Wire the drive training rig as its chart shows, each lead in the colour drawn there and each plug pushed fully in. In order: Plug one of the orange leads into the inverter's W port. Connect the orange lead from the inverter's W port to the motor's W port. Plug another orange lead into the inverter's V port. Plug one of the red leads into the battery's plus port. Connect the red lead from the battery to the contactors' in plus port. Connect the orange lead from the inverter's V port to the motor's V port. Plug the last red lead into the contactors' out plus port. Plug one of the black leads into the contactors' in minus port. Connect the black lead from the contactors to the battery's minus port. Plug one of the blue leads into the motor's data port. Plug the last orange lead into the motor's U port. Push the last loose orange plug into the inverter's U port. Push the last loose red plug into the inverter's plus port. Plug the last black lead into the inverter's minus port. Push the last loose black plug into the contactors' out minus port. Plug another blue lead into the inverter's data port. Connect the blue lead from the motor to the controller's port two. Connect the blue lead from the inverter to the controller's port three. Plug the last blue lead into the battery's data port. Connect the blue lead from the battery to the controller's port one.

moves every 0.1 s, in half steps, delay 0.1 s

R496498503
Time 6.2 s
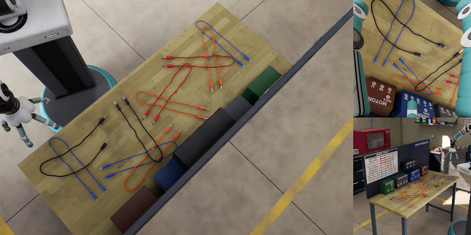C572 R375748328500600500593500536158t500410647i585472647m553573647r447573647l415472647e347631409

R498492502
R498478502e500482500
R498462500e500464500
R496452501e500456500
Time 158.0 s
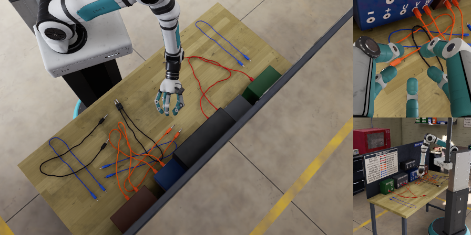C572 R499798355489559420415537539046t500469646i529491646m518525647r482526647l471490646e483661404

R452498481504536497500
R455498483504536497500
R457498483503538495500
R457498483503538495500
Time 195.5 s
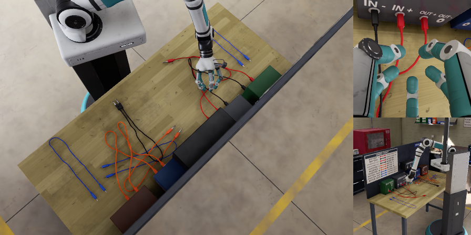C572 R546806388513568428403523505040t500472646i527492647m516523646r483523647l473491647e499669428

R421492438502526500500
R423494437502526500500
R423494435500526502500
R425494433500526502500
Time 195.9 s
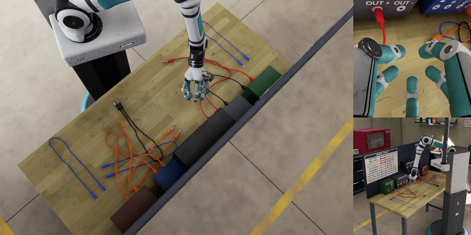C572 R529805374498569428406523525040t500472646i527492647m516523646r483523647l473491647e498664419

R425496433500526500500
R425498435502526500500
R425498435502526500500
R425496433500526500500
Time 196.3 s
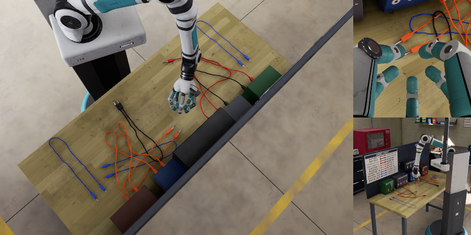C572 R512804359484570431413522543040t500472646i527492647m516523646r483523647l473491647e497662407

R425498433500524500500
R427500433500524500500
R427500433500526500500
R427500433500526500500
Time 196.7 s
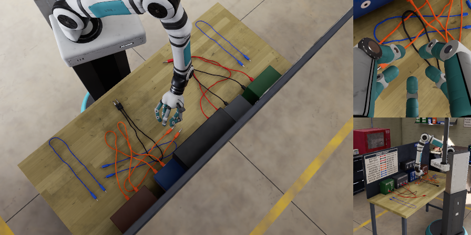C572 R496804344471571436423522559040t500472646i527492647m516523646r483523647l473491647e493660393

R426500431502526500500
R426502431502526500500
R427504433500526498500
R427504433500524498500
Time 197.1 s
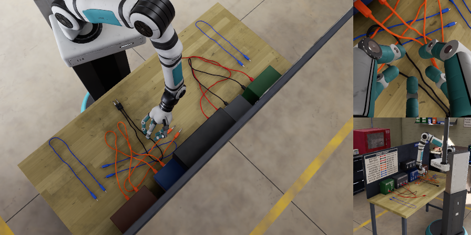C572 R479805328459572444436521574040t500472646i527492647m516523646r483523647l473491647e487660377

R429506432500524500500
R428508430500526500500
R428508430500528500500
R431508432500528498500
